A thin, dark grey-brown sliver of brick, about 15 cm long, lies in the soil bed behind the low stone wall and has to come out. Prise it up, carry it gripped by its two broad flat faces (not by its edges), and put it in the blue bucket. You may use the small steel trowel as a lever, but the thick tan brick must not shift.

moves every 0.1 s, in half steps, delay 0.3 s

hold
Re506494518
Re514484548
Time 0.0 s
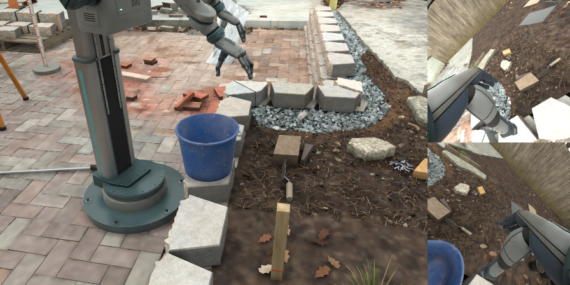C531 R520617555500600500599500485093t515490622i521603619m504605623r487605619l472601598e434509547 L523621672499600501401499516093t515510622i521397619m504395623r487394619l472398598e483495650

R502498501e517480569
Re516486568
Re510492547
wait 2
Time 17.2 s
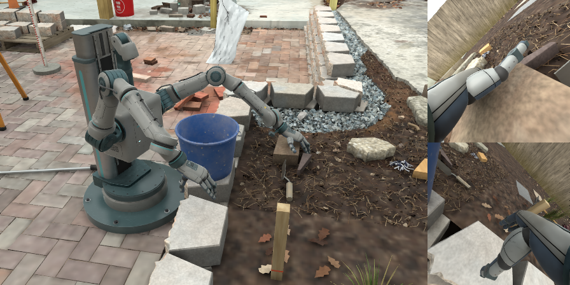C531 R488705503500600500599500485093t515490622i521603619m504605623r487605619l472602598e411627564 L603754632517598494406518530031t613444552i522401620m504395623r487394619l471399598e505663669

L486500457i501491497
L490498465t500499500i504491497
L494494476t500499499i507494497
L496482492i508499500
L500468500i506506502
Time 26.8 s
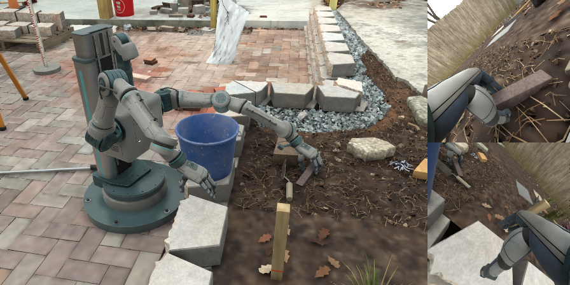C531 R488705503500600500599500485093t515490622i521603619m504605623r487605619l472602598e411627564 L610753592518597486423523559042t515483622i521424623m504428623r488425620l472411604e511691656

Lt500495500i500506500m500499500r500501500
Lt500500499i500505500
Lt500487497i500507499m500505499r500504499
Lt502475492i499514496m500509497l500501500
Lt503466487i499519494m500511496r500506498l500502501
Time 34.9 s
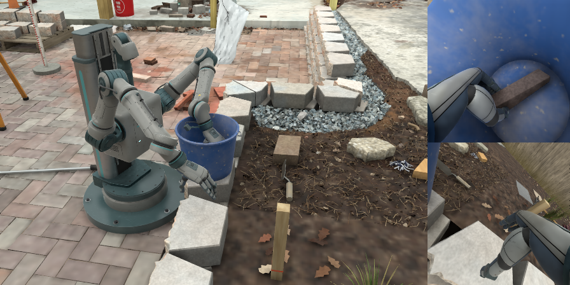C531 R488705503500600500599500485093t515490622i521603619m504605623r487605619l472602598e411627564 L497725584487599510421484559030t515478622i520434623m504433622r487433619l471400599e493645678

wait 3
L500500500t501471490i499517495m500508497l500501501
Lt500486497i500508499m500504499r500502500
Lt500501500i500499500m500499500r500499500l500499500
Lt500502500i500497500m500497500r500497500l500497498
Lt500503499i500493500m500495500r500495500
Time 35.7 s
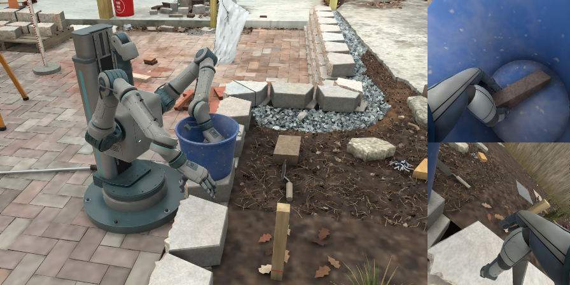C531 R488705503500600500599500485093t515490622i521603619m504605623r487605619l472602598e411627564 L497725584487599510421484559030t515478622i521434623m504433622r487433620l471401600e493645678

Lt500510499i500487499m500487500r500489500
Lt501513499i500485499m500485500r500488500
Lt500507500i500489499r500488500
Lt500501500
L500488500t500498500m500498500
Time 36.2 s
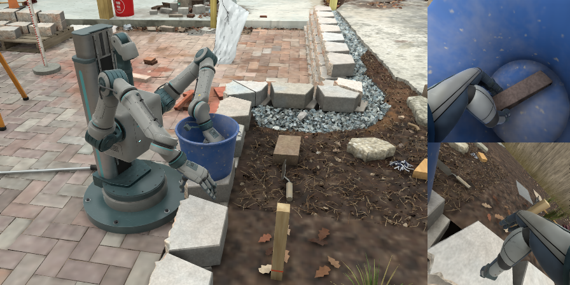C531 R488705503500600500599500485093t515490622i521603619m504605623r487605619l472602598e411627564 L497725584487599510421484559043t515485622i521426624m504427623r487427620l471399599e493645678

L499472502t500498500l501501500
L497454500l501503501
L497440500l500504502
L499424502498500499500l500505503e483488520
L500410503l500504503e483490520
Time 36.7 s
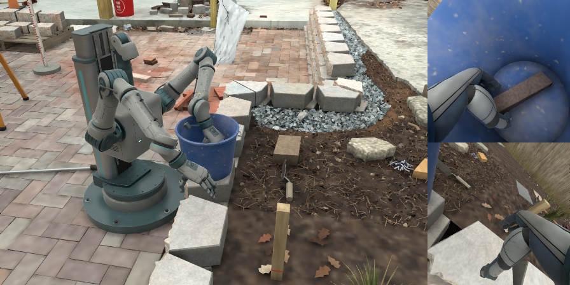C531 R488705503500600500599500485093t515490622i521603619m504605623r487605619l472602598e411627564 L497721584487599510421484559060t515491622i521415623m504415623r487415620l472400599e491643679

L500402503l500506503e479486516
L499398502500502497500l500508503e475482511
L499396502l501507503e476480506
L500394503e489490501
L505396504500500500500e495494496
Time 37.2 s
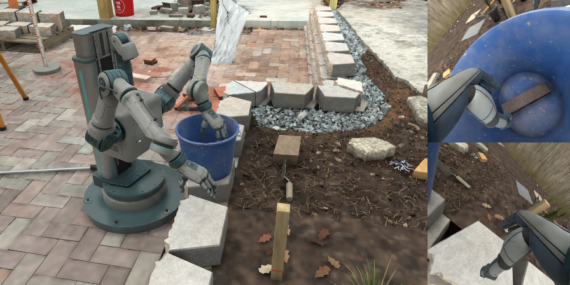C531 R488705503500600500599500485093t515490622i521603619m504605623r487605619l472602598e411627564 L497700584488599509420485559060t515490622i521415623m504415623r487415620l472406603e487641683

L510398503498500499500e489488491
L533412504498498496500e491490489
L563432509498496496500
L584454508497496495500
L592468509497496495500
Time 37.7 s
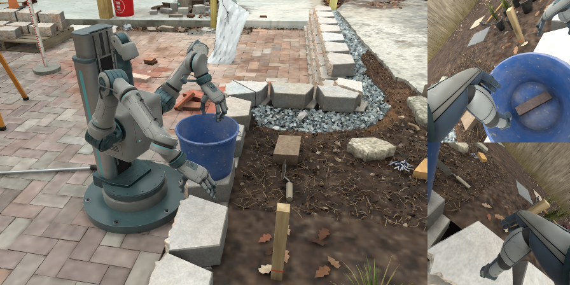C531 R488705503500600500599500485093t515490622i521603619m504605623r487605619l472602598e411627564 L498668585491599508421488560060t515490622i521415623m504415623r487415620l473414605e482636683

L589478509497496495500
L576480506e520514488
L559484505498498496500e519512487
L546490504498498496500
L529492503
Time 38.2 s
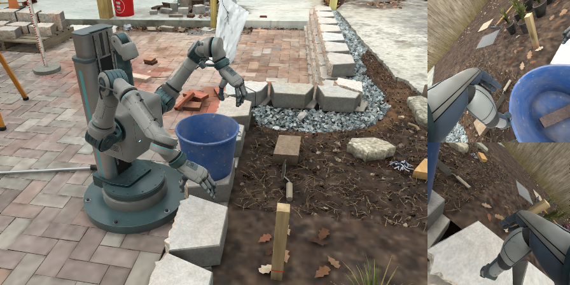C531 R488705503500600500599500485093t515490622i521603619m504605623r487605619l472602598e411627564 L519658586494600505419492557060t515490622i521415623m504415623r487415620l473414605e485638680

hold
hold
L500500500
hold
hold
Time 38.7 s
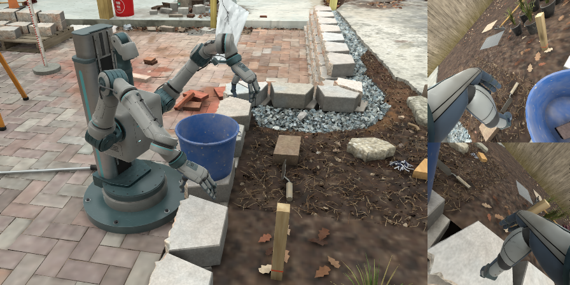C531 R488705503500600500599500485093t515490622i521603619m504605623r487605619l472602598e411627564 L530655587496600504418494557060t515490622i521415623m504415623r487415620l473414605e488640677

hold
hold
hold
hold
hold
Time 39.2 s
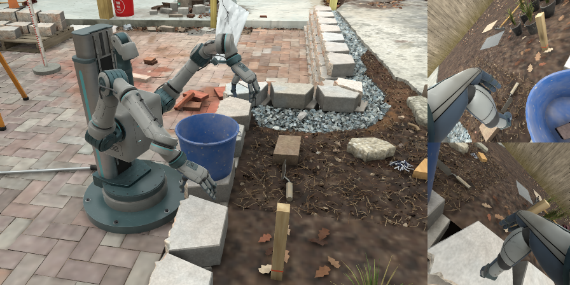C531 R488705503500600500599500485093t515490622i521603619m504605623r487605619l472602598e411627564 L530655587496600504418495557060t515490622i521415623m504415623r487415620l473414605e488640678

hold
hold
hold
hold
hold
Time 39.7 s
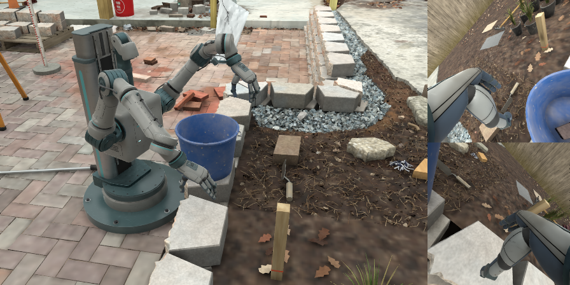C531 R488705503500600500599500485093t515490622i521603619m504605623r487605619l472602598e411627564 L530655587496600504418495557060t515490622i521415623m504415623r487415620l473414605e488640678

done
